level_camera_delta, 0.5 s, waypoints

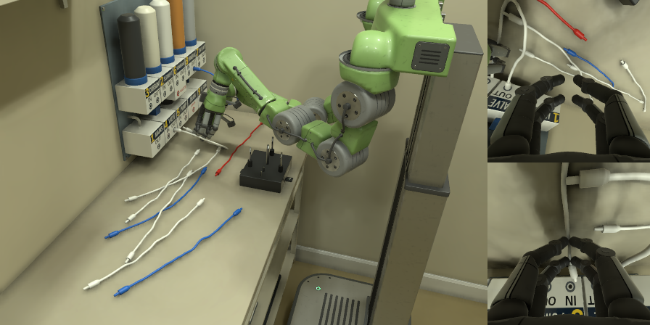R -160 826 1501, -48 87 15, -30 0 -95, 0, tips 19 -7 148, 18 9 148, -18 10 148, -18 -6 148. L -127 712 1315, -33 94 -7, 22 0 -98, 12, tips 19 14 146, 18 -14 146, -18 -13 146, -18 13 147. Base. Camera 1691, 0 54 84, 100 -1 0

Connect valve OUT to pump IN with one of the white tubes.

R482484513500500500500t500543466i500446448m500446449r500553447 L500500500500500500499t500501500i500500500m500500500r500500501
